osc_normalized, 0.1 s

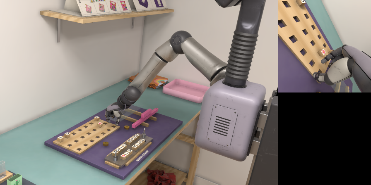R 572 -203 76, -1 -17 -99, 100 -1 -1, 16, tips 13 19 104, 13 60 105, 6 36 62, -8 34 55. Base. Camera -90 898 726, 41 -84 -36, -87 -48 11

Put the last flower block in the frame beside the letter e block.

[0.076, 0.000, -0.034, -0.034, -0.012, -0.007, 0.60, 0.000, 0.000, 0.000, 0.000, 0.000, 0.000, 0.000, 0.000, 0.000, 0.000, 0.000, 0.000, 0.000, 0.000, 0.000]
